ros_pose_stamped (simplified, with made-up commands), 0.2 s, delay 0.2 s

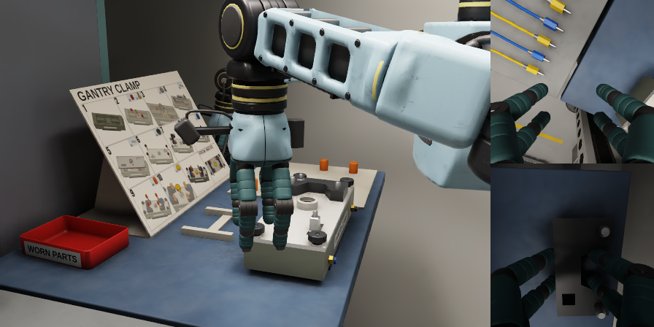R 604 -488 12, 18 -1 -98, -8 -100 0, 31, tips 18 -23 130, 19 24 131, -19 25 131, -19 -23 130. L 328 317 148, 0 0 -100, 34 -94 0, 52, tips 18 34 131, 19 -34 131, -19 -34 131, -19 34 131. Base. Camera 225 847 370, 21 -94 -26, -98 -22 0
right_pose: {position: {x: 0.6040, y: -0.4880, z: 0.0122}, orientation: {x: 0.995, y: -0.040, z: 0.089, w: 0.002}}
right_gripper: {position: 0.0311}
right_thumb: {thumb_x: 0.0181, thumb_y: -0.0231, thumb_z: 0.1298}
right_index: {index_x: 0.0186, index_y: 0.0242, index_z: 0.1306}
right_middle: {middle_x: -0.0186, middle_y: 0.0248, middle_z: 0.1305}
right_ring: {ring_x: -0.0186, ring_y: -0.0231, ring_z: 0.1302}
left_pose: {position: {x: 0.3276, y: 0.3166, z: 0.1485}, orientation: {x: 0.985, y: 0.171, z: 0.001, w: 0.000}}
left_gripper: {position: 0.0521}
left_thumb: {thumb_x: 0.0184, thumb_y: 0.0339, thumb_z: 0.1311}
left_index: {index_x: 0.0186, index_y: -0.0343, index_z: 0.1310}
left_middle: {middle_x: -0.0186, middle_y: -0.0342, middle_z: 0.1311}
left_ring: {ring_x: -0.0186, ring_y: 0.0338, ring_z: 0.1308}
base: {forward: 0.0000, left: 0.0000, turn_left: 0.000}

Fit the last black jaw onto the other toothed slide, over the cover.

right_pose: {position: {x: 0.5917, y: -0.4853, z: 0.0540}, orientation: {x: 0.995, y: -0.044, z: 0.087, w: 0.002}}
right_gripper: {position: 0.0164}
right_thumb: {thumb_x: 0.0182, thumb_y: 0.0073, thumb_z: 0.1145}
right_index: {index_x: 0.0186, index_y: -0.0219, index_z: 0.1016}
right_middle: {middle_x: -0.0186, middle_y: -0.0212, middle_z: 0.1025}
right_ring: {ring_x: -0.0186, ring_y: 0.0217, ring_z: 0.1023}
left_pose: {position: {x: 0.3276, y: 0.3166, z: 0.1484}, orientation: {x: 0.985, y: 0.171, z: 0.000, w: 0.000}}
left_gripper: {position: 0.0522}
left_thumb: {thumb_x: 0.0184, thumb_y: 0.0341, thumb_z: 0.1311}
left_index: {index_x: 0.0186, index_y: -0.0341, index_z: 0.1310}
left_ring: {ring_x: -0.0186, ring_y: 0.0348, ring_z: 0.1308}
base: {forward: 0.0001, left: 0.0000, turn_left: 0.000}
